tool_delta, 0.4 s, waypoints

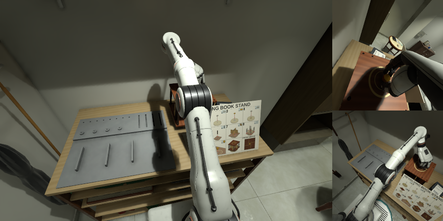R 158 486 747, 1 100 0, 98 -1 -19, 30, tips 21 41 176, 34 92 178, 9 92 178, -14 57 92, -30 55 84. Base. Camera 1568, 0 68 74, 100 0 0

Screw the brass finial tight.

R500500499500501451501t500500500i501500500m500499500r500500501l500500499 B500500500
